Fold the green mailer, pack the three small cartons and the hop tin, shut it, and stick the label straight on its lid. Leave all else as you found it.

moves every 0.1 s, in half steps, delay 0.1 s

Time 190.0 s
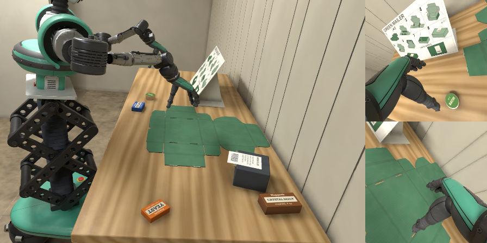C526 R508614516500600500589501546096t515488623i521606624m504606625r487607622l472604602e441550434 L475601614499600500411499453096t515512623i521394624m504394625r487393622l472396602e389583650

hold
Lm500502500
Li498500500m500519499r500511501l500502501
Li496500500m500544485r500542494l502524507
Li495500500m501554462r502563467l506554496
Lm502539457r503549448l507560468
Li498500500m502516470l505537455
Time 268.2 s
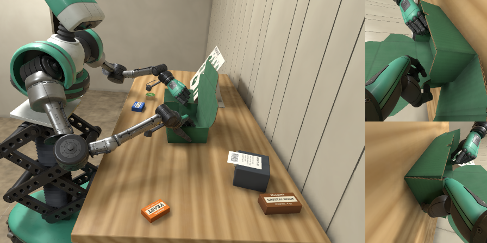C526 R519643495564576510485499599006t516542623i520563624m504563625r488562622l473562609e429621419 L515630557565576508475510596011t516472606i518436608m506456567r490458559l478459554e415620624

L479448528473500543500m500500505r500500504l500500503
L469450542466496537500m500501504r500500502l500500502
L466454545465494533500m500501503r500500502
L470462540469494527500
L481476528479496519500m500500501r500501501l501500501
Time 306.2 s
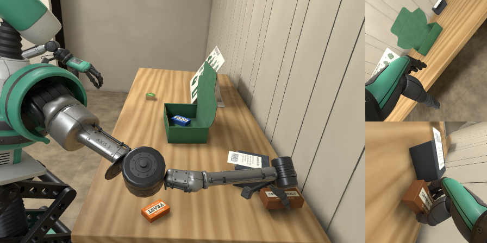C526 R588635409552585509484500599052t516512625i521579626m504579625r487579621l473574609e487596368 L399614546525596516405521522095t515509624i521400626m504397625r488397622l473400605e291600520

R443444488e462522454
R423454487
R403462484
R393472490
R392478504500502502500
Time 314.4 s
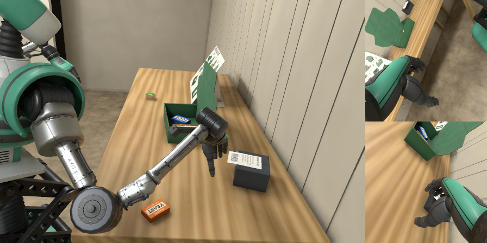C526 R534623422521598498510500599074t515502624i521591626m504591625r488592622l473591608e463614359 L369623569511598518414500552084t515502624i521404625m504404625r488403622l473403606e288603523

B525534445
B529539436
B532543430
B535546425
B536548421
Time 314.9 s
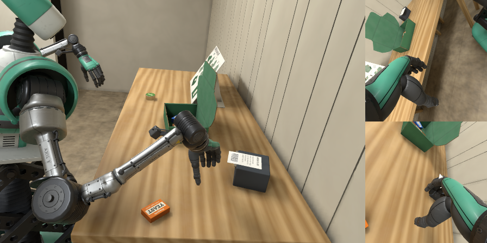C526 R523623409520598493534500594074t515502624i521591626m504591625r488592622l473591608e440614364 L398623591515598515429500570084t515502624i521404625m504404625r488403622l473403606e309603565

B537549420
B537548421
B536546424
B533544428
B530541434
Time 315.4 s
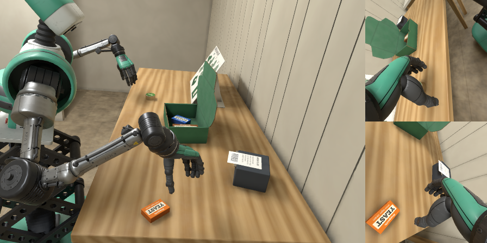C526 R508623397517598488559500581074t515502624i521591626m504591625r488592622l473591608e415614378 L439624607518598510452500588084t515502624i521404625m504404625r488403622l473403606e346603607

B526536442
B521530451
B517524461
B512517472
B507510485
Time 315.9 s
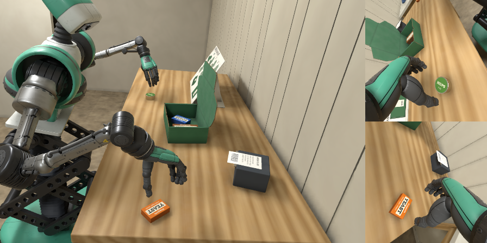C526 R498623393515598485571500570074t515502624i521591626m504591625r488592622l473591608e403614387 L463623611520598507466500594084t515502624i521404625m504404625r488403622l473403606e370603625

hold
hold
hold
hold
hold
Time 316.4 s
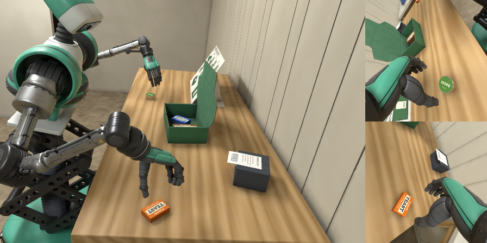C526 R496623392515598485572500569074t515502624i521591626m504591625r488592622l473591608e402614389 L465623610520598507468500595084t515502624i521404625m504404625r488403622l473403606e374603628

hold
hold
hold
R497524503t500495500i500505500m500506500r500505500l500504499 L498522501t500499500i500501500r500504500l499502501
R494548507t500492500i500509500m500509500r500509500l500507498 L498544501t500491501i500505501m500502500
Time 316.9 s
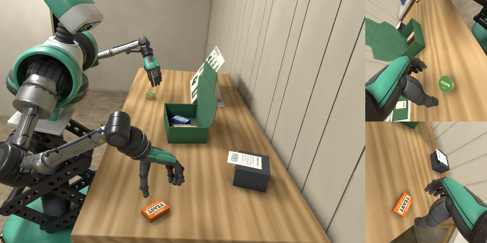C526 R497623392515598485572500569074t515502624i521591626m504591625r488592622l473591608e402614389 L465624611520598507468500595084t515502624i521404625m504404625r488403622l473403606e374603628

R494558507500502500500t500493500l500507497 L496554501t500498500i500503500r500501500
R495556505l500505498 L496552501500498500500t500494501i500503501r500501500
R497560503 L498556501t500484500i500508500m500505500
R498560501 L498558501t500499500i500501500m500501500
R500548502 L500548500t500494500i500504500m500503500
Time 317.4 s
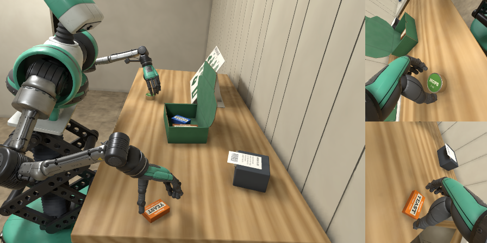C526 R495639394514598485573500569091t515494624i521600626m504600625r488600622l473600605e397620393 L465638611520598507467500594064t515489625i520412626m504408625r488406622l472405607e371609624

R500532500 L500534500t500511499i501495499m500499500
R500516500 L500516500
hold
Li500499500
hold
R500500500
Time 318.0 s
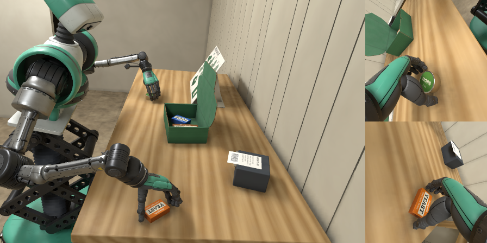C526 R495645394515598485573500569091t515494624i521600626m504600625r488600622l472600605e395622395 L464644611520598507467500594077t515499624i521407625m504407625r488406622l472405607e370612623

hold
Rt500505500i500496500m500495500r500496500l500498501 Lt500495500i500506500m500505500r500505500l501504502
hold
Rt500504500i500496500m500495500r500496500 Lt500495500i500505500m500505500r500505500l500504501
Rt500504500i500496500m500495500r500496500l500498501 Lt500495500i500506500m500505500r500505500l500506501
Rt500504500i500496500m500495500r500496500 Lt500495500i500506500m500505500r500505500l500506501
Rt500504500i500496500m500495500r500496500l500498501 Lt500496500i500505500m500505500r500505500l500506500
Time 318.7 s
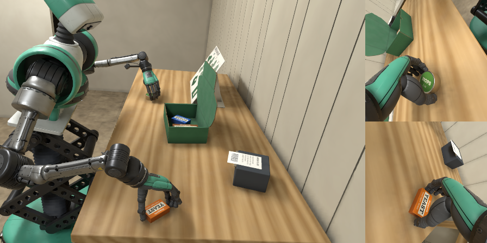C526 R495645394515598485573500569076t515501625i521593626m504591625r488594622l473597606e395622395 L464644611520598507467500594060t515492624i521417625m504416625r488415622l473414609e370612623

Rt500504500i500496500m500495500r500496500l500497501 Lt500496500i500505500m500505500r500505500l500504500
Rt500504500i500496500m500495500r500496500l500497501 Lt500496500i500505500m500505500r500505500l500504500
Rt500504500i500496500m500495500r500496500l500498501 Lt500496500i500505500m500505500r500505500l500504500
Rt500499500i500496500m499500500r500496500l500496502 Lt500501500i500499500m500505500r500505500l500504500
Ri500496500r500496500l500490502 Li500499500m500505500r500505500l500504500
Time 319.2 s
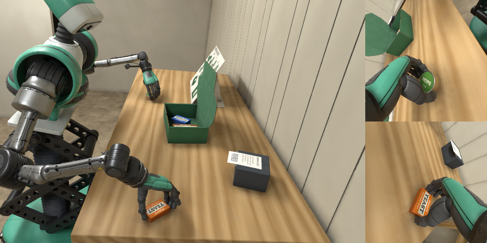C526 R495645394515598485573500569068t516504624i521587626m504587625r488588622l473594607e395622395 L465644611520598507467500594052t515489624i521422625m504423625r488422622l473421609e370612623

Rt499501500i500501500m500499500r500495500l500496501 Lm500505500r500505500l500504500
Rt500510500i500498500m500497500l500495500 Lt500491500i500504500m500501500
Rt501519500i500494500m500495500 Lt501482498i499508499m500502499
Rt501522499i500490500m500494499 Lt501476496i499511498m500504498
Rt501519499i500489500m500493499 Lt501480497m500506498
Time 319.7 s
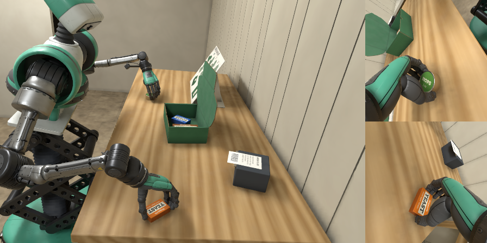C526 R495645394515598485573500569065t516507625i521587626m504587626r488583622l473584609e395622395 L464644611520598507467500594048t516486624i521421625m504423626r488428622l473425609e370612623

Rt501519498i500488499m500491498r499498500l500499500 Lt501480497i500514498m500509498r500503500l500503500
Rm500491499
Lt500480497m501509498
hold
hold
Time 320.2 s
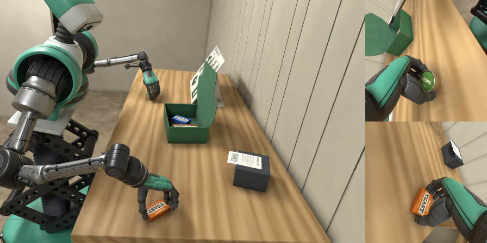C526 R495645394515598485573500569064t516507624i521586625m504586625r487581622l473583609e395622395 L465644611520598507467500594048t515486624i521422625m504424625r488430622l473428609e370612623

R498488500 L500454500
R499472504 L500408498
R497440520 L508392483500496500500
R496416540500498500500 L519406466500492500500e526452527
R501418564500494500500 L537436441500488500500
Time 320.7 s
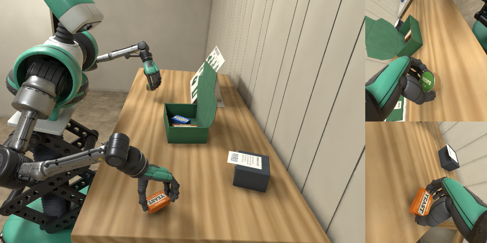C526 R495634398515598485572500569064t516507624i521586625m504586625r487581622l473583609e397619393 L467625608520598508464500593048t515486624i521422625m504424625r488430622l473428609e374604627

R509436581501490502500 L551466420500484500500
R514460586501486502500 L552486414498482500500
R518478585500484500500 L546494421498484500500e543472511
R520488587500484498500 L546498421499484498500e562526493
R523490598502482499500 L555496411499482498500e584558477
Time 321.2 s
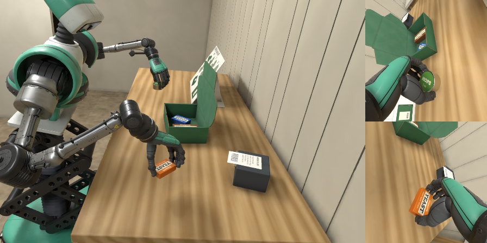C526 R499624420516598486564501577064t516507624i521586625m504586625r487581622l473583609e406613389 L479620587517598511451499587048t515486624i521422625m504424625r488430622l473428609e386595631

R527492608502478500500 L561498402499480498500
R529492608502478500500 L562496398499480498500
R527492608502478499500 L560496399499480498500
R524492603502480499500e572474510 L557496401499482498500
R524490603502480499500e580516536 L557496403500482498500
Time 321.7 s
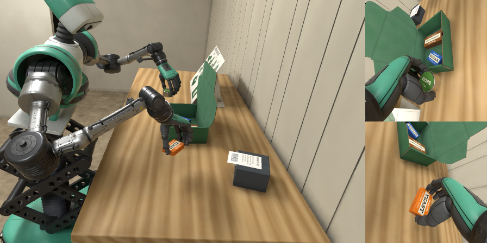C526 R506622448517598489548502588064t516507624i521586625m504586625r487581622l473583609e423601387 L494620562515598513436499577048t515486624i521422625m504424625r488430622l473428609e413608619

R527490608502480499500e586542558 L557496401500480498500t502479496
R525490597502482499500 L556496407499480496500
R517494566502486499500t499520499m501493499 L547498419499484498500
R506496532 L531498440500490498500
R501498513 L514498466
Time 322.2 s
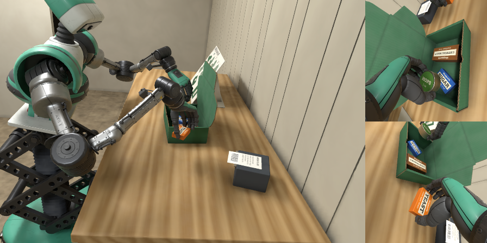C526 R511620468519598492536501593064t515507624i521586625m504586625r487581622l473583609e439607398 L507619542513598515425499566048t515486624i521422625m504424625r488430622l473428609e430610605

L502498490500498498500
L500498500
Rt502520498
L503514503
L510548509
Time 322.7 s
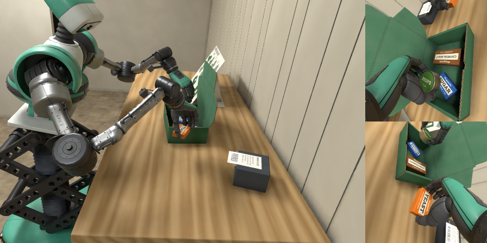C526 R511620469519598492536500593064t515507625i521586625m504587625r487581622l473583609e440608399 L508619539513598516424500565048t515486624i521422625m504424625r488430622l473428609e433610602

L512576511
L508578508
L503562503
L498540500
L498522500
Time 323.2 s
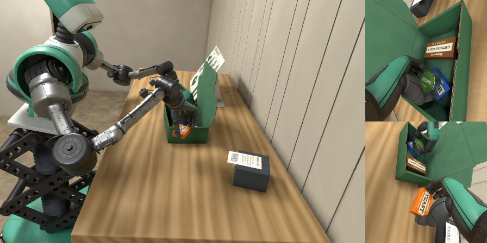C526 R511620469519598493536500593064t515507624i521586625m504587625r487581622l473583609e439608399 L510636541513598516424500565048t515486624i521422625m504424625r488430622l473428609e428615603

L500508500
L500502500
hold
hold
R503498521 Lt501487499i499508499m500505499
R505498545 L500496500t500498500i500501500m500501500
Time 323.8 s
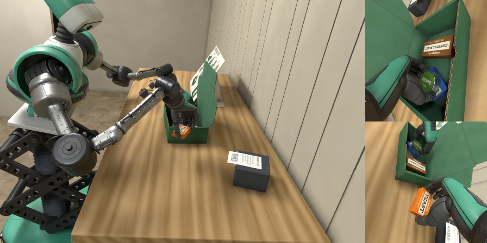C526 R511620469519598492536500593064t515507624i521586625m504587625r487581622l473583609e441608400 L510638541513598516424500565048t515486624i521422625m504424625r488430622l473428609e426616603

R507500555 Lt500501500i500499500m500499500r500499500l500499500
R505500555 L500496500t500501500i500498500m500498500r500498500l500498500
R505498553 L498496500t500501500i500498500m500498500r500497500l500497500
R505498553t502519499i499489500m500492499 L498486500500502500500t500502500i500498500m500497500r500497500l500497500
R507498553 L493450502t500506500i500494500m500492500r500490500l500489500
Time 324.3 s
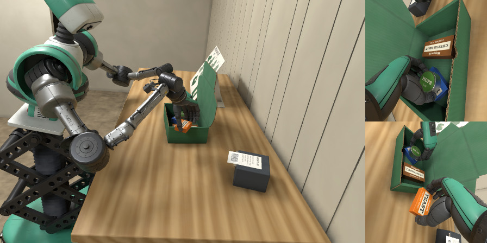C526 R513620482519598492536500593064t515507624i521586625m504587625r487581622l473583609e447610408 L510638541513598516424500565053t515489624i521419625m504422626r488429622l473426609e427616603

R507498553 L486414505499506498500t500509500i500490500m500488500r500486501l500483499
R505498553 L482410524499522489500t500507500i500493500r500486500
R505498555 L481430545500538484500t500503500r500490499l500493499
R505498555 L480458563499550481500
R507500555 L483480570497556479500
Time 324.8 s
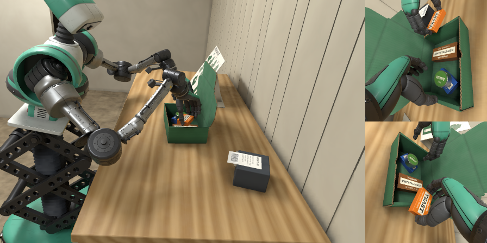C526 R515620498519598492536500593064t517507625i521586625m504586625r487581622l473583609e456612421 L506619547525596512439506579072t515497625i521410625m504410626r488410622l473408608e423610612

R505506565 L489492563497552481500
R502514575 L492498549498540485500
R501532562 L497500528500522492500
R502552542 L500500510
R501560519 L500500500500500500500
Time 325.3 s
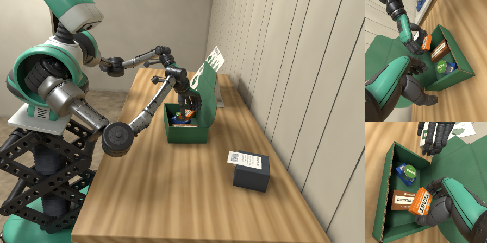C526 R516625514519598492536501593064t517507625i521586625m504586625r487581622l473583609e459614432 L505617559540592499471514595072t515497625i521410625m504409626r488409621l473409609e414609618

R500558506t499519498
R500542500
R500524500
R500510500
hold
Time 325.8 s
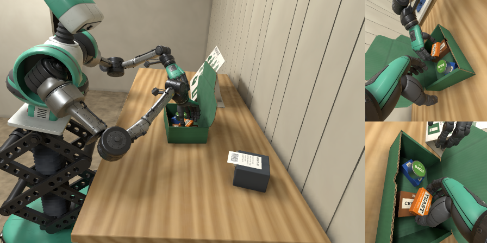C526 R516636516519598492536500593064t516507624i521586625m504586625r487581622l473583609e457617431 L505617559540592499471514595072t515497625i521410625m504409626r488409621l473409609e414609618

hold
hold
Rt500510500i500494500m500496500
R500496500t501500500i500499500m500499500
Rt500499500i500501500m500501500r500501500l500501500
R498494500t500499500i500502500m500502500r500502500l500502500
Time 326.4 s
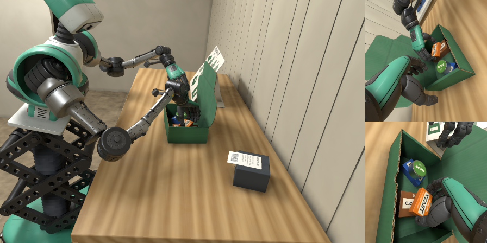C526 R516636516519598492536500593067t516505624i521587625m504587626r487581622l473583609e457618431 L505617559540592499471514595072t515497625i521410625m504409626r488409621l473409609e414609618

Rt500499500i500502500m500503500r500503500l500503500
R498488500t500498500i500503500m500503500r500504500
R493452494500498498500t499492500i500508500m500508500r500513500l500510498
R488416483503494497500t499492500i500508500r500514500l500512497
R491416454507480489500m500505500
